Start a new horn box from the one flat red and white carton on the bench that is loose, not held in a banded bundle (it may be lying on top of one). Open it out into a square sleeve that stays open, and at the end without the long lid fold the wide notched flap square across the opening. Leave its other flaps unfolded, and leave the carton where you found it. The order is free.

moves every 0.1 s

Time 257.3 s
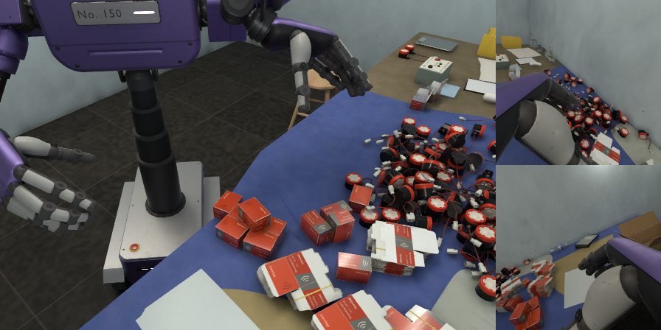C539 R402644416580555522529495405168t526482716i537682718m507683719r478684713l451681680e267684500 L556610459537568436413500450168t526518716i537318718m507317719r478316713l451319680e584517552

R500499501 L500499501
R500496501e501495496 L500496502e490489489
R500489501e496485495 L500489502e481470492
R499480502e493474495 L499480502e476456494
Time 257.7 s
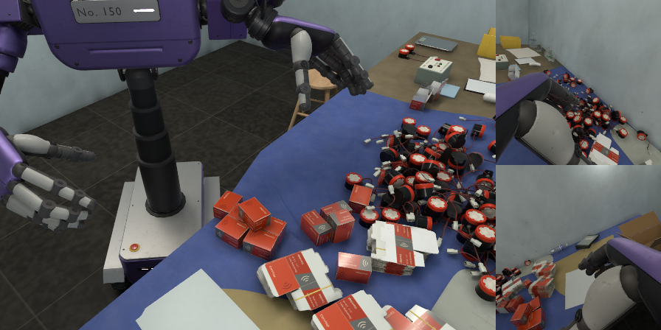C539 R403641416581555522530495405168t526482716i537682718m507683719r478684713l451681680e266682500 L556608459536567435413500451168t526518716i537318718m507317719r478316713l451319680e581512554

R498474502e493469494 L498473503e475452495
R499472502e495469493 L499472503e476455494
R500476501e497472494 L500475502e480462492
R500479501e498474496 L500478502e484468488
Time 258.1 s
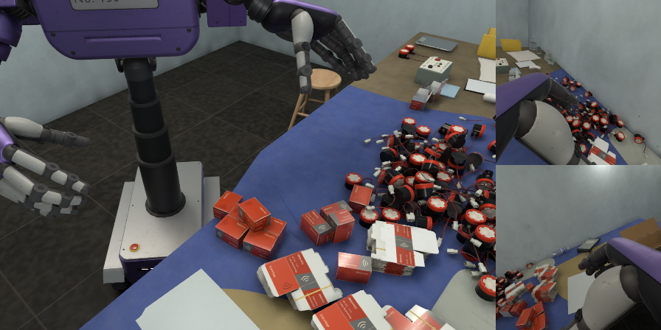C539 R402630416580555522529495405168t526482716i537682718m507683719r478684713l451681680e262669498 L556597460536567436413500451168t526518716i537318718m507317719r478316713l451319680e574493558

R500480501e498475497 L500479501e484469487
R500480501e497475498 L500479501e484468486
R499484501e497476500 L500484502e484470482
Re498485501 Le486480481
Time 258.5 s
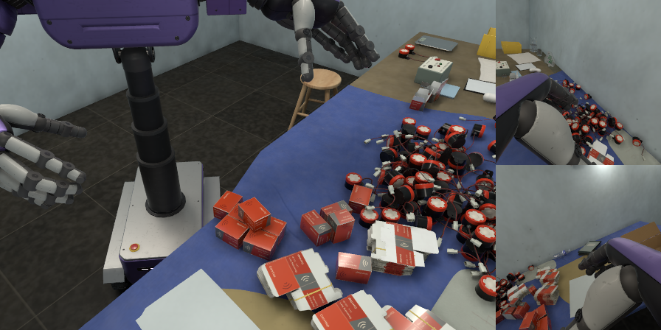C539 R402622416580556522530495405168t526482716i537682718m507683719r478684713l451681680e259658499 L556589459537567436413500450168t526518716i537318718m507317719r478316713l451319680e569479558

hold
hold
R501498501
hold
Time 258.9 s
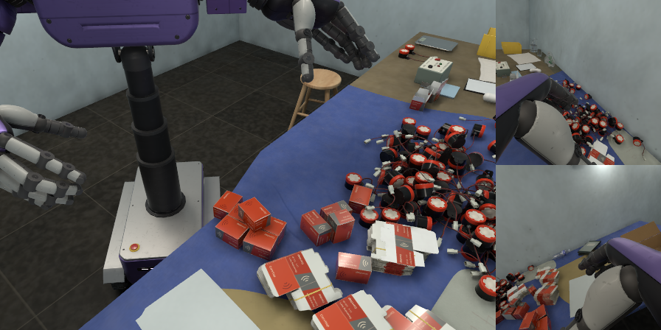C539 R402623416580555522529495405168t526481716i537682718m507683719r478684713l451681680e259657499 L556590459537568436413500450168t526519716i537318718m507317719r478316713l451319680e567477557

hold
Li501500500r500502500
L500499501i502500500m501500500r500531501l501510505
Li503500500m503500500r501583481l505554510
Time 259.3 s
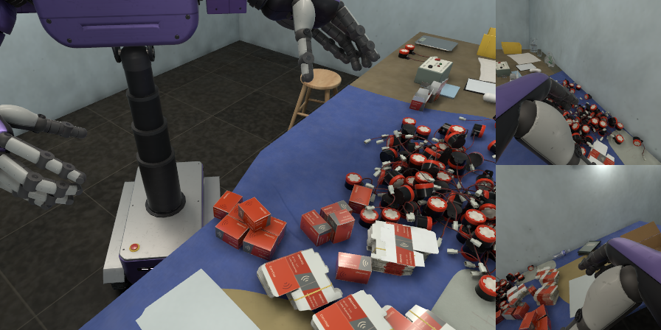C539 R402623416580555522529495405168t526481716i537682718m507683719r478684713l451681680e259657499 L556590459537568436413500450168t526518716i538318718m508317719r478337714l452326684e567477557

Li504499500m503500500r504607430l512603480
Lm503500500r504573412l511598430
Lr503526429l505551423
Ll501507452
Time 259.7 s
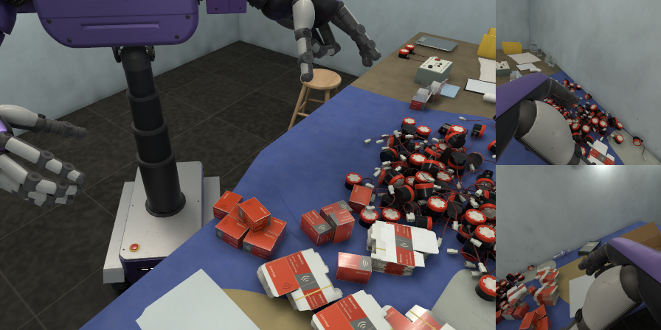C539 R402623416580555522529495404168t526481716i537682718m507683719r478684713l451681680e259657499 L556590459536568436413500450168t526519716i542317718m511317719r482430621l462434616e567477557

Ll501498486
L501499501t500497501i500506501m500503500r500500497l501499492
L506499495t500489502i500515501m500512500e507512483
L512499490t500489501m500512500e518522483
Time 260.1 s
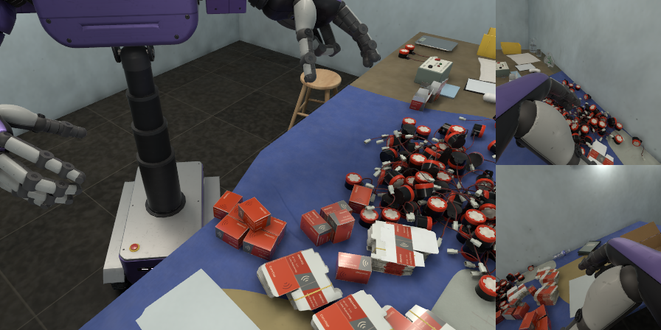C539 R402623416580555522529495404168t526481716i537682718m507683719r478684713l451681680e259657499 L557589458537568436413500450158t526511718i542329720m511325719r482430616l462432605e569479557

L511500492t500488500i500511500m500512500e513518483
Lt500490500i500512500m500512500l501500499e503508484
Lt500488500i500512500m500512500
Lt500488500i500511500m500512500
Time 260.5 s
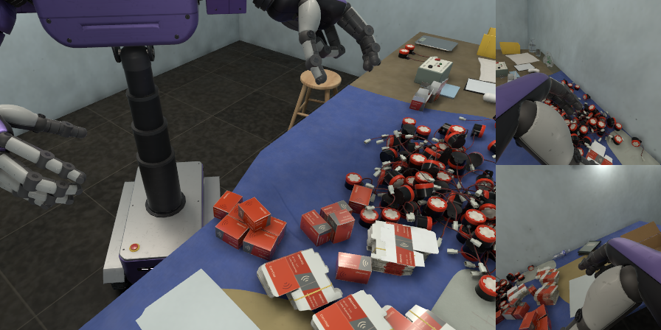C539 R402623416580555522529495405168t526481716i537682718m507683719r478684713l451681680e259657499 L559590456536568436413500451129t527497718i542344719m511340719r482430616l463432605e574484557

Lt500489500i500512500m500512500
Lt500489500i500512500m500512500
Lt500489500i500512500m500512500
Lt500490500i500512500m500512500
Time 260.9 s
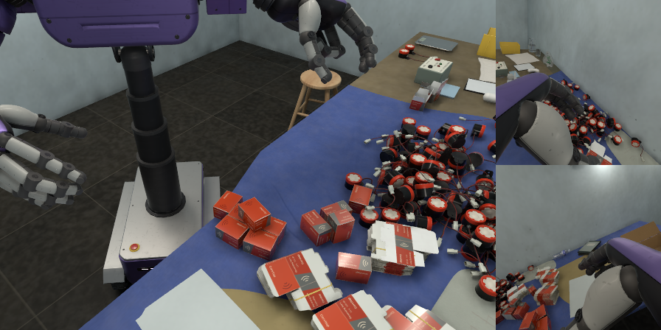C539 R402623416580555522529495405168t526481716i537682718m507683719r478684713l451681680e259657499 L559590456537568436413500450100t527483718i542358719m511356719r482430616l463432605e574483557

L500498502t500490500i500512500m500512500
Lt500490500i500505500m500512500
Lt500490500i500505500m500505500
Lt500499500i500501500m501500500
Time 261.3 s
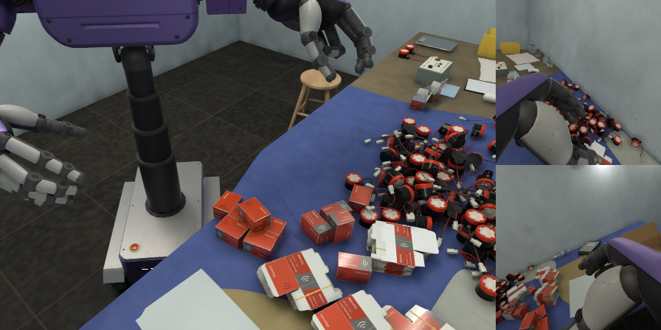C539 R402623416580555522529495405168t526481716i537682718m507683719r478684713l451681680e259657499 L560590456537568436413500450077t527471718i542368720m511367719r482430616l463432605e574483557

Lt500495499i500507499m500504499r500500498l500500498
L500500502t500498500i500501500m500503500r500500499l501500500
L501501502500499501500t500495500l501500500
L501503502500499503500t500493500i500502500m500502500r500499499l500500499
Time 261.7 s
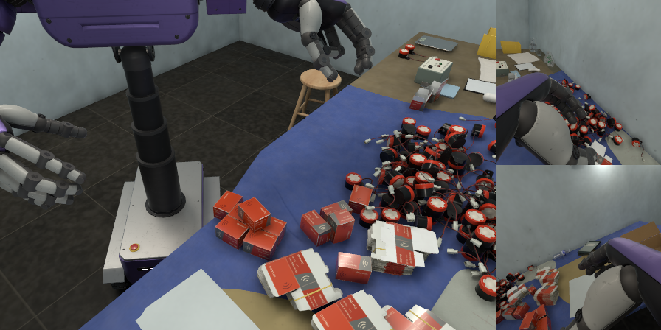C539 R402623416580555522529495404168t526481716i537682718m507683719r478684713l451681680e259657499 L560590456536568436414499450071t527468718i542370719m511370719r483430615l463432604e574484557

L501505503500499504500t501484498i499508499m500507498r500499495l500500496
L502506504500499504500t499500500i500499500m500499500r500500501l500500501e499503489
L502508503501498505500m500497501e499502490
L501509503501498506500t499509501e501505490
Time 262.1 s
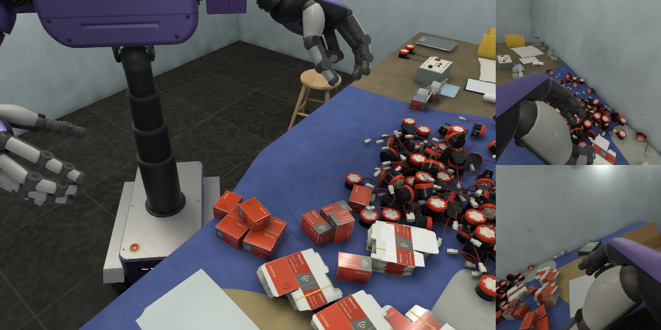C539 R402623416580555522529495405168t526481716i537682718m507683719r478684713l451681680e259657499 L560594457533571438415493448068t526465717i541370719m511370719r483430615l463432604e576485559

L501511504501497507500e504506491
L501512504501497508500e505507492
L500514505501497510500e505508494
L499515504500497511500e506509495
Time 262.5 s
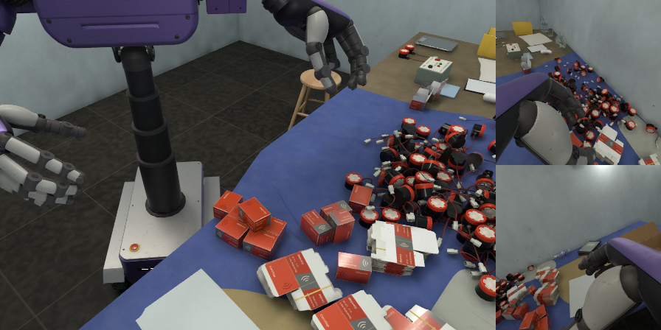C539 R402623416580555522529495404168t526481716i537682718m507683719r478684713l451681680e259657499 L560601458526576440419483443071t526467718i542370719m511370719r483430616l462432605e580489562

L499516504500497511500e507510495
L498516504500497512500e507511495
L496517503500496513500e508512495
L494517502500496514500e508512495
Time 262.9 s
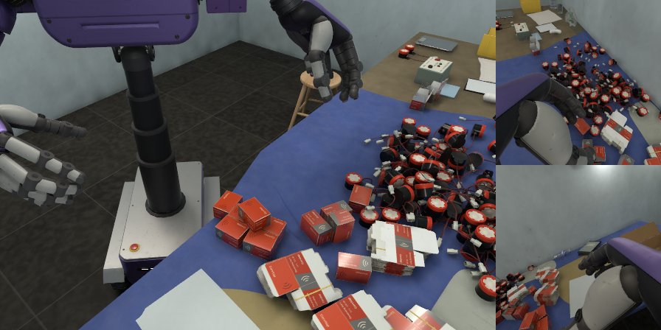C539 R402623416580555522529495405168t526481716i537682718m507683719r478684713l451681680e259657499 L558608459516579441426470439071t526467718i542370719m511370719r483430616l462432605e585495566

L493517501500496515500e509513496
L492516500499495516500e510514497
L490516498498495517500e510516498
L487515496497495518500e510517498
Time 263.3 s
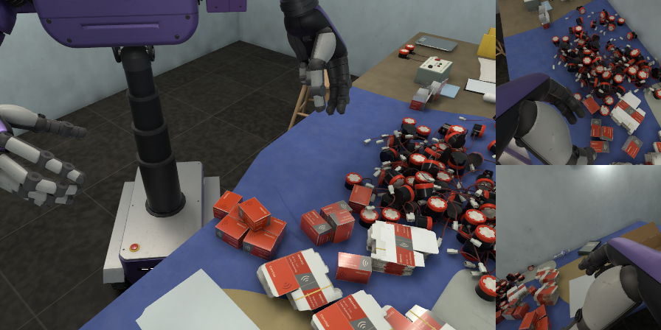C539 R402623416580555522529495404168t526481716i537682718m507683719r478684713l451681680e259657499 L552617457499580440443451434071t526467718i542370719m511370719r483430616l463432605e591502571

L486513494497495519500e511517499
L486510493497495520500e511518499
L486508491496495520500e511520499
L485506488495494521500e511522499
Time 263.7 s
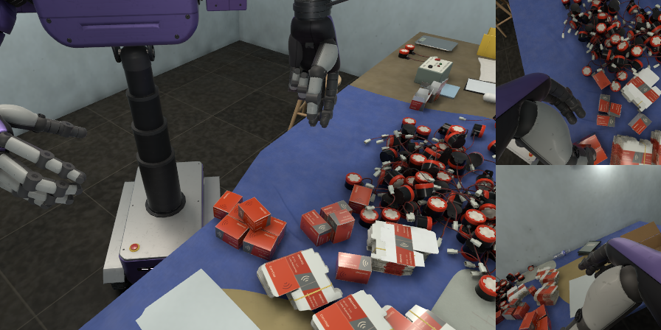C539 R402623416580555522529495405168t526481716i537682718m507683719r478684713l451681680e259657499 L544622452482575436468434432071t526467718i542370719m511370719r483430616l463432605e598513577

L484504486494494521500e510522498
L485500483493493521500e510523499
L487497482492493522500e509524499
L490494480492492522500e509525499
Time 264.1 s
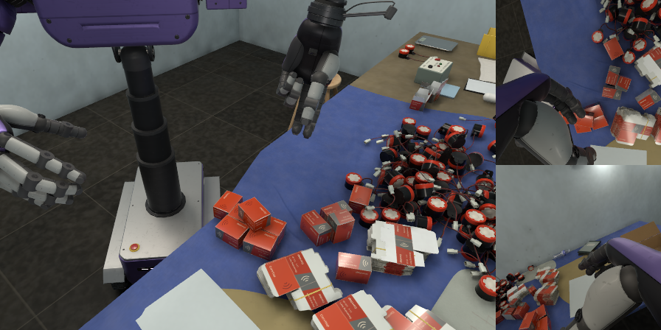C539 R402623416580555522529495405168t526481716i537682718m507683719r478684713l451681680e259657499 L536621443468560427500423437071t526467718i542370719m511370719r483430616l463432605e603526582

L492491478491491522500e508524499
L495488476491490523500e506521498
L499485474491490523500e506520497
L504484473490489522500e505521495
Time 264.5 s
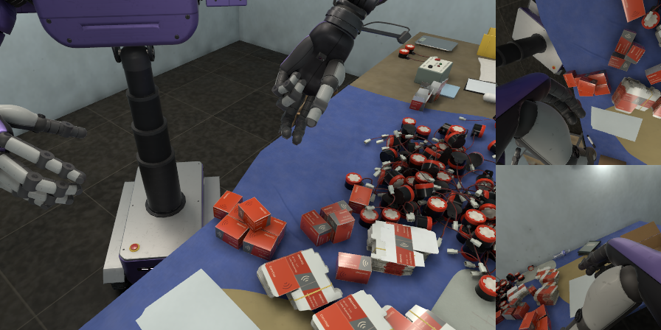C539 R402623416580555522529495404168t526481716i537682718m507683719r478684713l451681680e259657499 L532615429463539416537423448071t526467718i542369719m511370719r483430616l463432605e607538586

L509483472490488522500e505523494
L512484473490488522500e506529494
L516483473490487521500e506535493
L522485475491486521500e506541494
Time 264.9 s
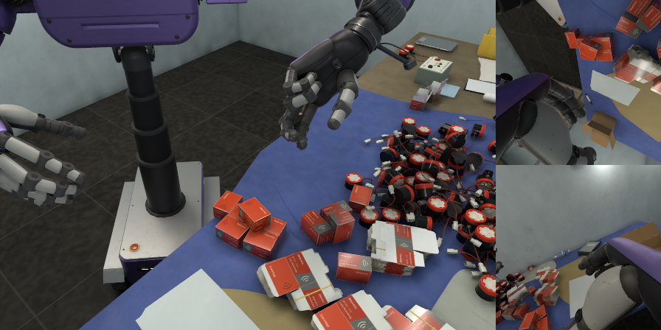C539 R402623416580555522529495404168t526481716i537682718m507683719r478684713l451681680e259657499 L538607414472518406570437467071t526467718i542369719m511370719r483430616l463432605e609548588

L527488476492485521500e506550495
L532492475492485520500e506560492
L535498476493484520500
L540502478494483520500
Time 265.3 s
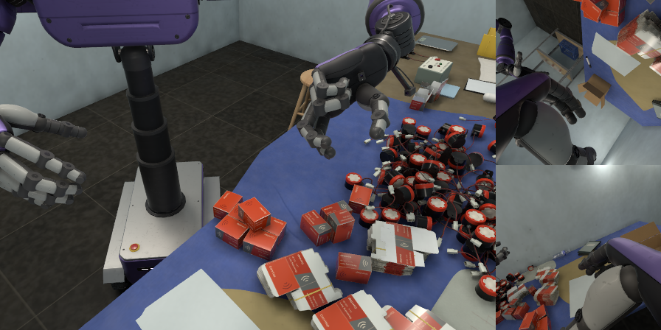C539 R402623416580555522529495404168t526481716i537682718m507683719r478684713l451681680e259657499 L554603398493505400592462492071t526467718i542369719m511370719r483430616l463432605e611561587

L522539482499485527500e497593486
L533556487502481526500e493605493
L559515479494476518500
L565497476491477515500e488570488
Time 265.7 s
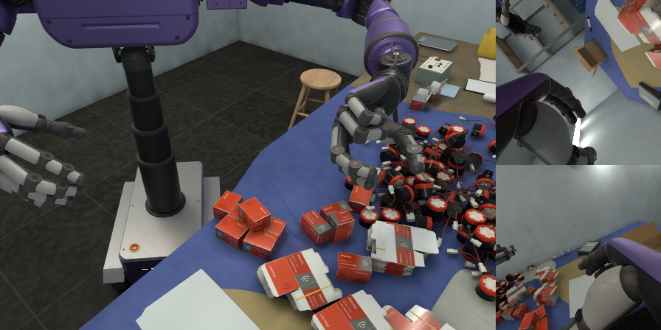C539 R403623415580555522529495404168t526482716i537682718m507683719r478684713l451681680e259657499 L575611386520502402598492520071t526467718i541370719m511370719r483430616l463432605e609590586

L546516483498482517500e489547479
L535538485501482517500e488546478
L535546486502482518500
L535546488503482518500
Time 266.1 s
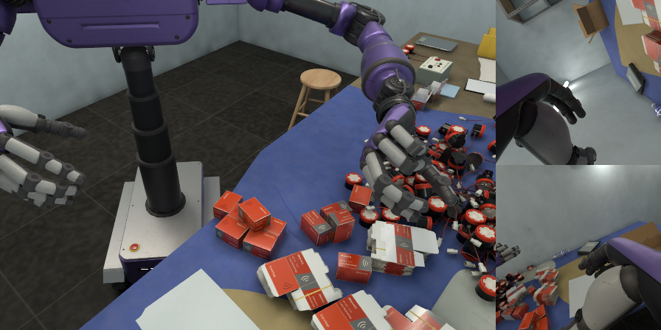C539 R403623415580555522529495404168t526481716i537682718m507683719r478684713l451681680e259657499 L592630378542517411588517544071t526467718i541369719m511370719r483430616l463432605e605606581

L535539490503481518500
L537526492503480519500e483537472
R499499501 L539516495504481519500e485529473
L538505499504482519500e488521473
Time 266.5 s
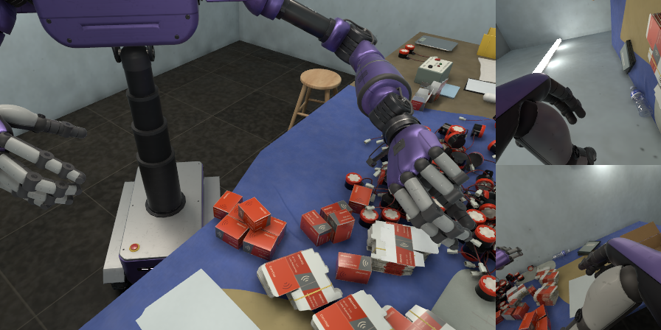C539 R402623416580555522529495404168t526481716i537682718m507683719r478684713l451681680e259657499 L610642374558538428563536569071t526467718i541369719m511370719r483430616l463432605e598621574

L534499502503484518500e489517474
L528498505504485518500e489516475
L522502507505487518500e488517475
L516506508505490517500e487518475
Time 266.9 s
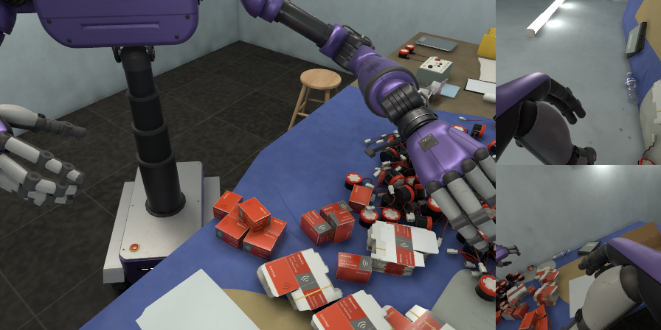C539 R402623416580555522529495404168t526481716i537682718m507683719r478684713l451681680e259657499 L622645376557561444535543583071t526467718i541369719m511370719r483430616l463432605e596625568

L509509509506492517500e485519474
L504509509507493516500e484519472
L501512509508494514500e485517470
L501514509510496511500e485515469
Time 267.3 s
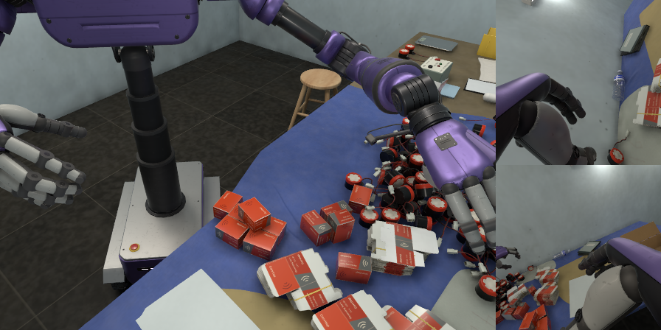C539 R402623416580555522529495404168t526481716i537682718m507683719r478684713l451681680e259657499 L622651379546577456519539590071t526467718i541369719m511370719r483430616l463432605e592630562

L503516509511498507500e485513467
L504515509511499504500e485510466
L504516509512500502500e485508466
L504515509512502501500e486505465
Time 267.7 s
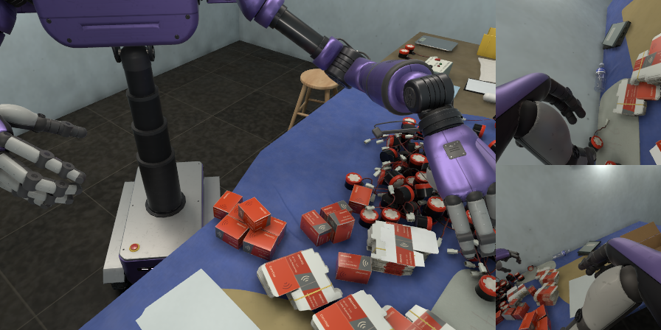C539 R402623416580555522529495404168t526481716i537682718m507683719r478684713l451681680e259657499 L623659384540587471516524596071t526467718i541369719m511370719r483430616l463432605e588633554

L503515509511503500500e487504466
L501513508510503500500e487503468
L499511508510503500500e487502467
L498509508509504500500e488500468
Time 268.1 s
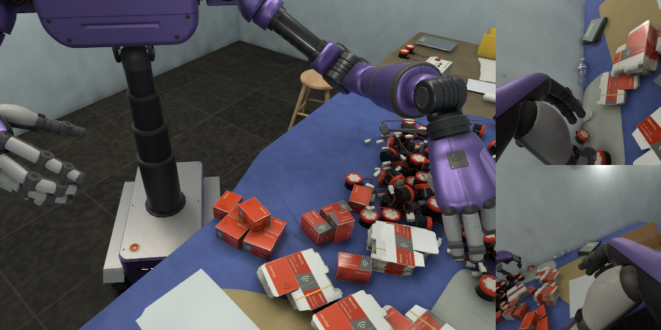C539 R402623416580555522529495404168t526481716i537682718m507683719r478684713l451681680e259657499 L624667388538591485523506597071t526467718i541369719m511370719r483430616l463432605e585634546

L495508507509504501500e488499469
L495507507508504501500e488498470
L495506506507504501500e489498471
L494505506506504502500e489498473
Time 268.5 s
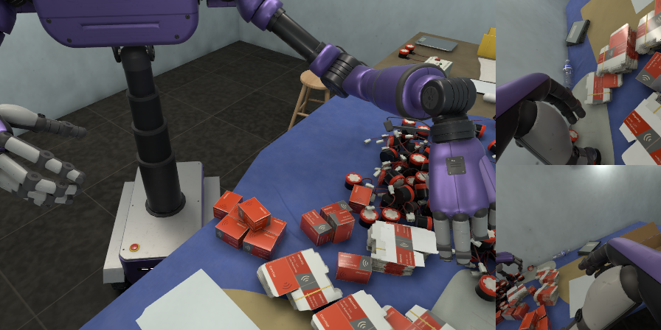C539 R402623416580555522529495404168t526481716i537682718m507683719r478684713l451681680e259657499 L621670391536593493531495595071t526467718i542369719m511370719r483430616l463432605e582633540

L494504506506504502500e489497473
L494502505505504501500e490496475
L494502505505503501500e491496476
L494502504504503501500e491496477
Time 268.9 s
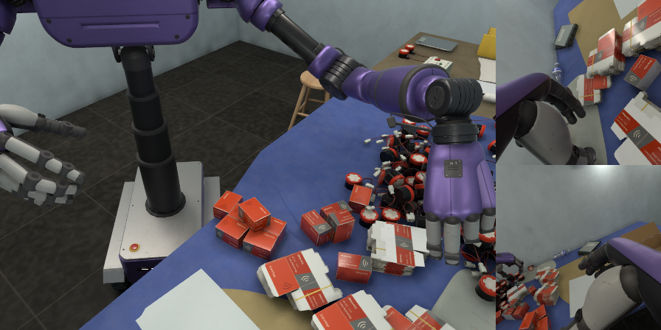C539 R402623416580555522529495404168t526481716i537682718m507683719r478684713l451681680e259657499 L619672393534594498537488592071t526467718i541369719m511370719r483430616l463432605e580633535

L495501503503503501500e491496478
L496500503503502501500e492496479
L497499503502501501500e493496481
L498500503501501501500e493497483
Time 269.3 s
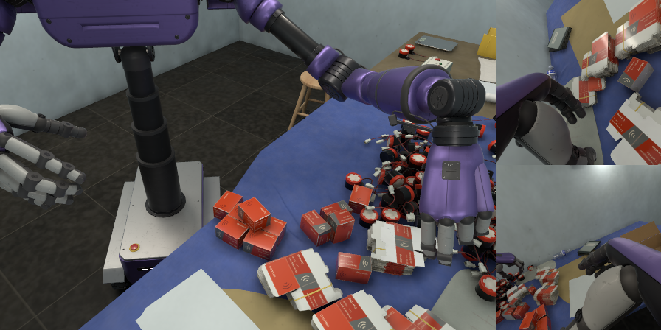C539 R402623416580555522529495404168t526481716i537682718m507683719r478684713l451681680e259657499 L617672394533594500540486590071t526467718i542369719m511370719r483430616l463432605e579632532

hold
hold
L499499501500500500500
hold
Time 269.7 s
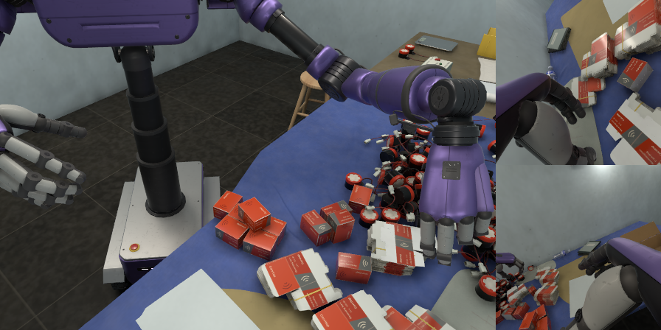C539 R402623416580555522529495404168t526481716i537682718m507683719r478684713l451681680e259657499 L617672394533594500541486590071t526467718i542369719m511370719r483430616l463432605e579632532

hold
L500499502
hold
L500499502
L500499503
hold
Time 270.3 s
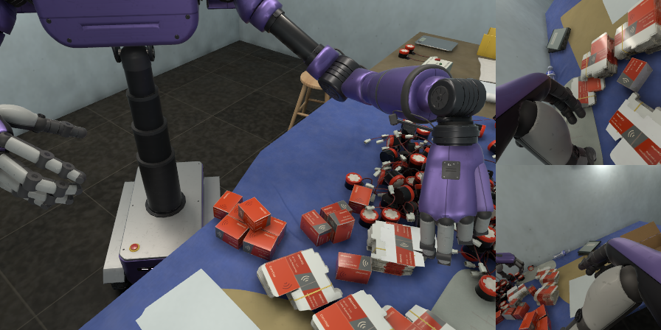C539 R402623416580555522529495405168t526481716i537682718m507683719r478684713l451681680e259657499 L617672394533594500541485590071t526467718i541369719m511370719r483430616l463432605e579632532

L500499503
L500499502
hold
L500506502501499500500
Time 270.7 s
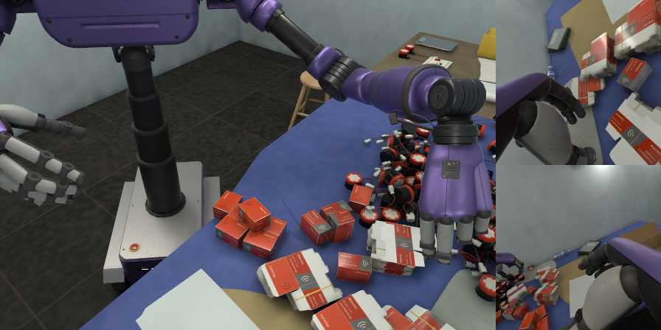C539 R402623416580555522529495404168t526481716i537682718m507683719r478684713l451681680e259657499 L617672394533594500540485590071t526467718i541369719m511370719r483430616l463432605e579633533

L502522504501497501500
L503537505501495501500
L504543505500494501500
L503538505500495500500
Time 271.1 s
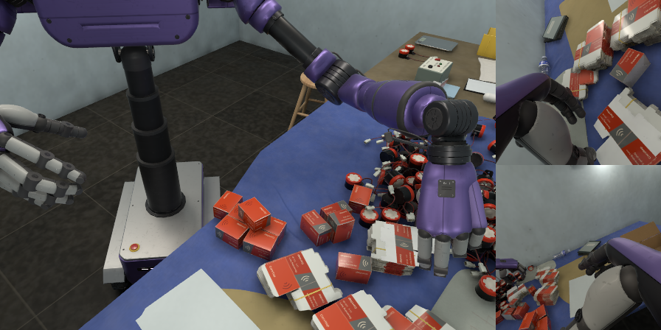C539 R402623416580555522529495404168t526481716i537682718m507683719r478684713l451681680e259657499 L618688396531595505534484593071t526467718i541369719m511370719r483430616l463432605e577637534

L502528506
L501519505499499499500
L501512504
L501508503
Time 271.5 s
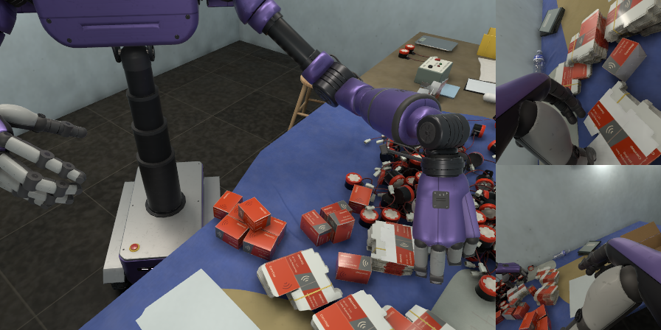C539 R402623416580555522529495405168t526481716i537682718m507683719r478684713l451681680e259657499 L619696397531595506532484593071t526467718i542369719m511370719r483430616l463432605e576640536

L500505502
L499504502
hold
hold
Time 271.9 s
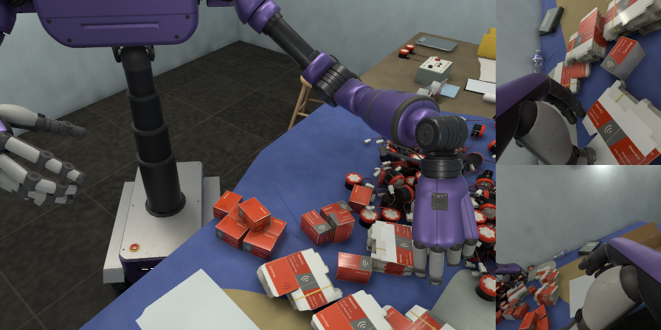C539 R402623416580555522529495404168t526481716i537682718m507683719r478684713l451681680e259657499 L619697397532595505532484593071t526467718i541369719m511370719r483430616l463432605e575640537

L496503504499508500500t501499500
L493506506499515501500
L493506508499518501500
L495505507498516502500
